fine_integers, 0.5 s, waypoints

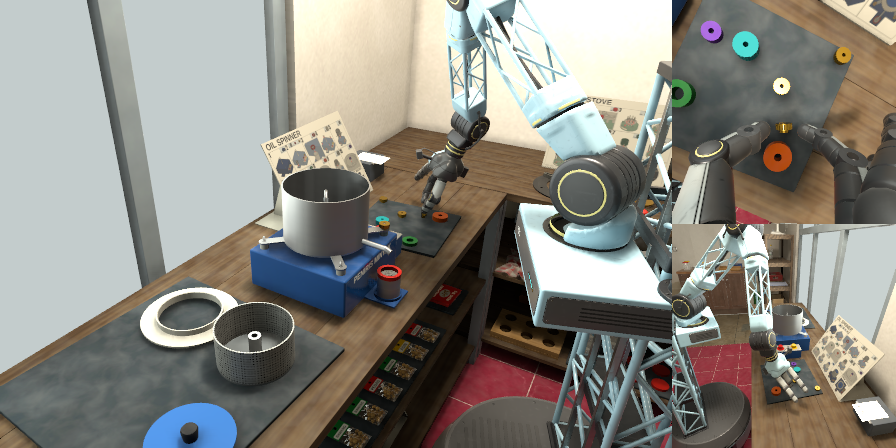R 384 -485 65, 36 -2 -93, 10 -99 6, 36, tips 0 -31 176, 30 124 157, 0 29 178, -30 124 157. Base. Camera 375 1023 755, 17 -87 -46, -98 -20 1
38444,-48508,6511,30399,1667,5677,3633,0,-3102,17581,3034,12445,15692,0,2861,17785,-3034,12444,15720,0,0,0

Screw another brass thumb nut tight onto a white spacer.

39307,-48431,6570,30339,2062,-3876,3644,0,-3085,17589,3034,12393,15760,0,2871,17779,-3034,12438,15728,-6,-2,2
